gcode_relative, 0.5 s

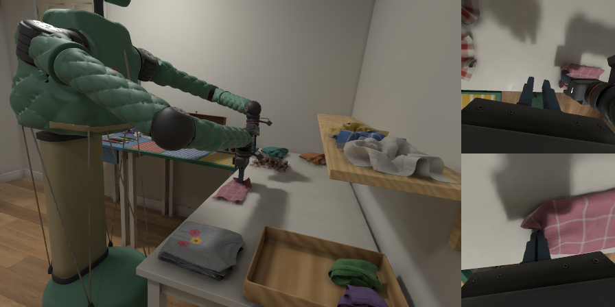R 658 212 800, 0 1 -100, 7 -100 -1, 2. L 669 366 925, 17 -25 -95, -4 -97 25, 18. Base. Camera 931 -849 1213, -29 92 -25, 94 32 8

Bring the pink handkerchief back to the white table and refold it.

T1 G91 G1 X0.2 Y-36.7 Z44.6 A11.7 B0.9 C-1.0 S0.0
